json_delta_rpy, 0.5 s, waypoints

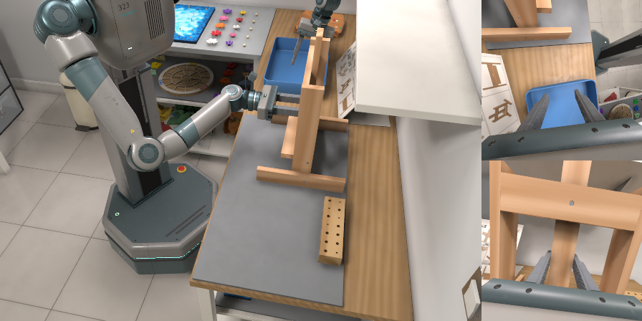R 624 242 1013, 86 52 1, 52 -86 0, 50. L 390 513 947, -15 -21 -97, -83 -51 24, 66. Base. Camera 1178 -664 1818, -49 51 -71, 73 69 -1

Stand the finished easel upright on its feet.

{"right": {"position": {"x": -0.9, "y": 0.2, "z": -0.3}, "rotation": {"roll": -0.1, "pitch": 0.0, "yaw": 0.2}, "grip": 0.31}, "left": {"position": {"x": 11.7, "y": -55.4, "z": -15.7}, "rotation": {"roll": 10.8, "pitch": -8.4, "yaw": -30.8}}, "base": {"forward": 0.1, "left": 0.0, "turn_left": 0.0}}
